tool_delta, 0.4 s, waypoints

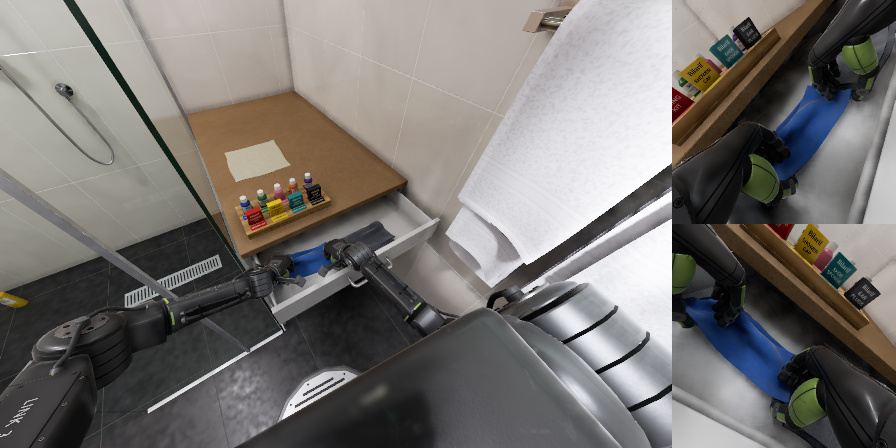R -14 719 420, -5 100 5, -51 -7 86, 28, tips 15 25 124, 21 69 125, 4 68 125, -13 69 122, -27 71 109. L -164 718 365, 6 100 7, -5 7 -100, 28, tips 15 -25 124, 21 -68 125, 4 -68 125, -12 -69 121, -27 -71 109. Base. Head -25 50. Camera 1438, 0 77 64, 100 0 0

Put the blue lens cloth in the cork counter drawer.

R500500507500500500499t500500500i500500500m500500500r500500500l500500500 L500500505500500500501t500500500i500500500m500500499r500500500l500501500 B500500500 E499500
